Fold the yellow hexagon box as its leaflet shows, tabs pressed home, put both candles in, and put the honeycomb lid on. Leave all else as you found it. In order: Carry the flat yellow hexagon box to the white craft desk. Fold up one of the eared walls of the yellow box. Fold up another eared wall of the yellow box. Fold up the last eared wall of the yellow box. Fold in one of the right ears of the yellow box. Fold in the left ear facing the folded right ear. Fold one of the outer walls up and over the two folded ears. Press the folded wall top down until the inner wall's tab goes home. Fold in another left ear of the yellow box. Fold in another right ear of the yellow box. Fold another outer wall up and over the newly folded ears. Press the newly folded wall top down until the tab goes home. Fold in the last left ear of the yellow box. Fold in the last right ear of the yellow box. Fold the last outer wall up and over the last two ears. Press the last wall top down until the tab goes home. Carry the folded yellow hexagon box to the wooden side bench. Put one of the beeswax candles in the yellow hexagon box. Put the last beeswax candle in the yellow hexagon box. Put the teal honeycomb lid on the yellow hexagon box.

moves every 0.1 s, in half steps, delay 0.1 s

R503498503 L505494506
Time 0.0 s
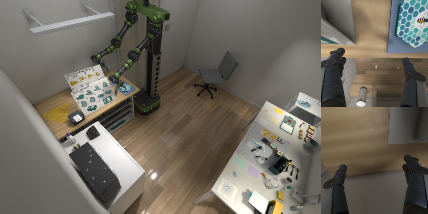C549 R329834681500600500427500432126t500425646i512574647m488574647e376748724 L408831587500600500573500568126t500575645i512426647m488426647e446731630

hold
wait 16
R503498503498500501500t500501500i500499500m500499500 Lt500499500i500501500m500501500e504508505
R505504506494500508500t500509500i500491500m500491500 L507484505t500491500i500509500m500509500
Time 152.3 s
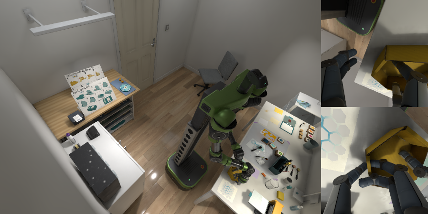C549 R725873357504598519517481597000t500476647i512498637m488478609e644788379 L714873383470594484588521458080t500549646i512452647m488452647e692791478

R497498497t500508495m500503503 Lt500502500
Rt500510494m500504504
R497496497t500493499i500500492m500520521 Lt500502500
R499486498t500493499i500494487m500516519
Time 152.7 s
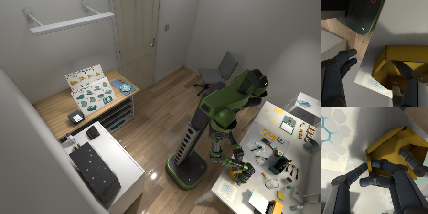C549 R724872357504598520518480596000t500478644i512499638m488480610e645788379 L714873383470594484588521458080t500549645i512452647m488452647e692791478

R497474500t500503497i500488484m500509513
R497470500t500512495i500486487m500503506
R499466498t500512495i500488490m500499501
R500474497t500508497i500492494
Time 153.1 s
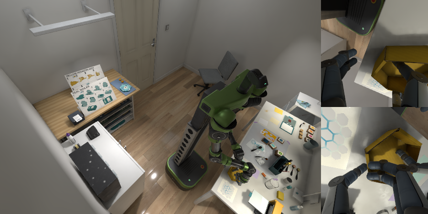C549 R724868357503598520518480596000t500478642i512492625m488490625e644788379 L714873383470594484588521458080t500549645i512452647m488452647e692791478

Rt500503498i500499500m500499499
Rt500499499i500503503m500502501
Rt500511487i500517507m500517506
R498498501t500500491i500527507m500522506
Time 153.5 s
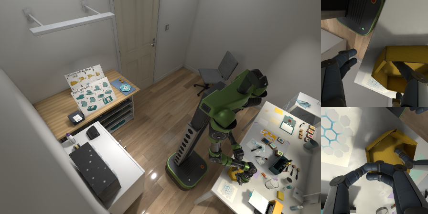C549 R724866356503598520518479596000t500482639i512490624m488490625e643789379 L714873383470594484588521459080t500549645i512452647m488452647e692791478

Rt500495494i500522505m500525505
Rt500493498i500517503
Ri500508501
hold
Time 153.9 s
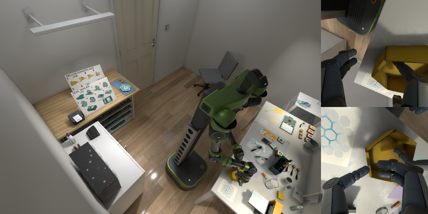C549 R724866356503598520518479596017t500481630i512515631m488516630e643789379 L714873383470594484588521459080t500549645i512452647m488452647e692791478

hold
Lt500502501
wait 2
R496490501t500492500i500508500m500508500 L495500504t500493494i500508495m500508495
R493482501502498499500t500484503i500517503m500517503 L495490504t500489490i500511490m500511490
R480476501503492497500t500477513i500524514m500524514 L497474503t500487487i500513486m500513486
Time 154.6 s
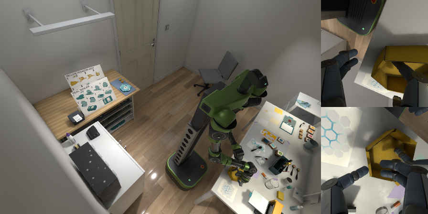C549 R724865356503598520517479596027t500477630i512521631m488521631e643789379 L714873383469594485588522459072t500545643i512457644m488457644e692791478

R464478502505484493500t500480514i500523515m500523515 L498458501t500487488i500512488m500512488
R447480506506474492500 L497450503t500488493i500511493m500511493
R438482514508464488500t500492505 L500442503t500489496i500510497m500510497
R439484524508460485500t500496502 L517444504503500500500t500490499i500511499m500511499
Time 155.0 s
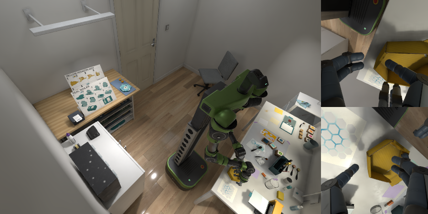C549 R718861357504597524506476597076t500454644i512547646m488547646e635791380 L714866383468594485588523459040t500529630i512472631m488472631e692790479

R445488531508458485500 L541452505507498499500t500495500i500505500m500505500
R459492538505460485500 L579470503511494498500t500495500i500505500m500505500
R471496543505462485500 L609486498519490497500t500498499i500501499m500501499
R482496550504466486500 L617502486521488497500t500495497i500504498m500504498
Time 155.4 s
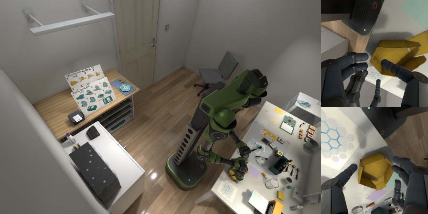C549 R709859363506595529479473594080t500451645i512548647m488548646e620793383 L723858384469594489589525462024t500521630i512480631m488480631e690791477

R490496553502468487500 L606510470524488498500t500498499i500501499m500501499
R496498554502472487500 L582520451523488499500t500496498i500503499m500503499
R499498551501476489500 L560524441521488497500t500493497i500505498m500505498
R502500546502480490500 L536526440517490498500t500500501i500500501m500500501
